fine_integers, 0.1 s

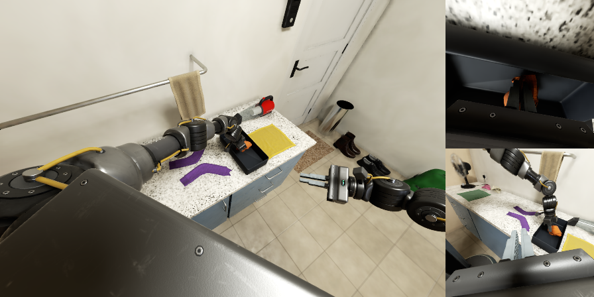R 458 -126 564, 0 94 -34, 95 11 29, 7. L 699 175 293, 32 -18 -93, 56 83 4, 5. Base. Head 25 52. Camera 119 31 1043, 56 26 -79, 42 -91 0
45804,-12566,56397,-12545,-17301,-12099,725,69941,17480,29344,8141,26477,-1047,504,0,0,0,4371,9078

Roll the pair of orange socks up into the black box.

45791,-12551,56406,-12545,-17303,-12099,863,69779,17181,29151,8279,26279,248,0,1,0,-5,4350,9079
